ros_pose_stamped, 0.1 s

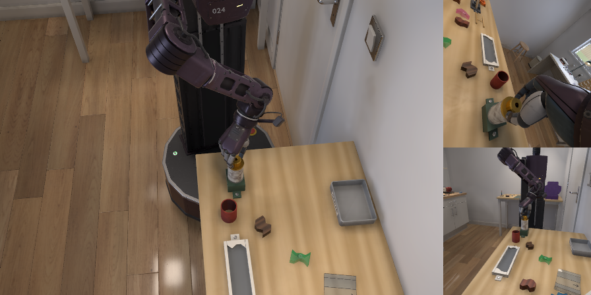R 472 -102 121, -1 1 -100, 52 -85 -1, 15, tips 13 21 104, 13 62 105, 6 36 62, -8 34 55, -18 33 50. Base. Camera 1114 -356 1146, -55 18 -81, 33 94 -1
pose: {position: {x: 0.4723, y: -0.1025, z: 0.1209}, orientation: {x: -0.962, y: -0.272, z: 0.001, w: 0.006}}
gripper: {position: 0.0152}
thumb: {thumb_x: 0.0133, thumb_y: 0.0212, thumb_z: 0.1041}
index: {index_x: 0.0129, index_y: 0.0618, index_z: 0.1050}
middle: {middle_x: 0.0056, middle_y: 0.0361, middle_z: 0.0619}
ring: {ring_x: -0.0082, ring_y: 0.0336, ring_z: 0.0548}
little: {little_x: -0.0176, little_y: 0.0326, little_z: 0.0497}
base: {forward: 0.0000, left: 0.0000, turn_left: 0.000}

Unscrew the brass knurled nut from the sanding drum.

pose: {position: {x: 0.4728, y: -0.1030, z: 0.1231}, orientation: {x: -0.985, y: -0.172, z: 0.000, w: 0.000}}
gripper: {position: 0.0136}
thumb: {thumb_x: 0.0128, thumb_y: 0.0240, thumb_z: 0.1036}
index: {index_x: 0.0134, index_y: 0.0568, index_z: 0.1045}
middle: {middle_x: 0.0056, middle_y: 0.0362, middle_z: 0.0627}
ring: {ring_x: -0.0083, ring_y: 0.0337, ring_z: 0.0554}
little: {little_x: -0.0172, little_y: 0.0327, little_z: 0.0503}
